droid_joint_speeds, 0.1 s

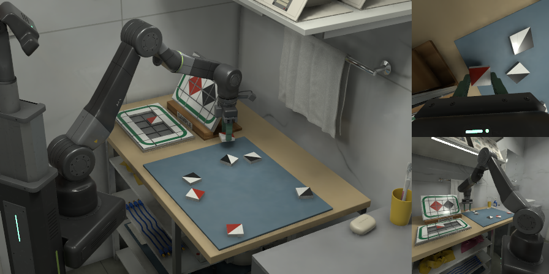R joints 26 46 68 0 65 27, 557 -321 63, 0 -1 -100, -80 -60 0, 47. Torso joints 347. Base. Camera -1330 -1088 1215, 79 36 -50, 42 -91 2

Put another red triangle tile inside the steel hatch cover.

[-0.30, -0.36, 0.57, 0.06, -0.16, 0.15, 0.66, 0.000, 0.000, 0.000, 0.00]
